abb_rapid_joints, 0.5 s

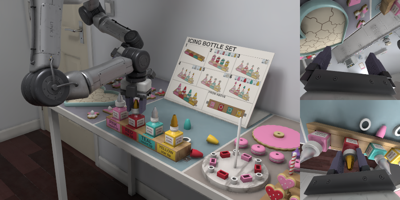R joints -5 27 -44 121 -164 98 158, 251 -138 107, 0 0 -100, 95 -30 0, 35. L joints -21 45 -30 122 75 -80 34, 114 180 140, -50 -59 -64, 18 -79 59, 94. Torso joints 692. Base. Camera 363 -1196 570, -6 92 -38, 100 6 0
T_ROB_R: MoveAbsJ [-4.7,26.7,-43.5,120.7,-164.4,97.9,157.6], vmax, fine, tool0;
T_ROB_R: g_MoveTo 35.0;
T_ROB_L: MoveAbsJ [-21.3,45.4,-30.4,121.9,74.9,-79.7,33.6], vmax, fine, tool0;
T_ROB_L: g_MoveTo 94.0;
Set_torso [691.8];
Set_base [0.0,0.0,0.0];

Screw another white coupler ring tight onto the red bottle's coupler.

T_ROB_R: MoveAbsJ [-2.9,28.3,-45.9,120.7,-162.9,97.2,152.0], vmax, fine, tool0;
T_ROB_R: g_MoveTo 50.0;
T_ROB_L: MoveAbsJ [-21.2,45.4,-30.4,121.9,74.9,-79.7,33.7], vmax, fine, tool0;
Set_base [-0.1,0.1,0.0];
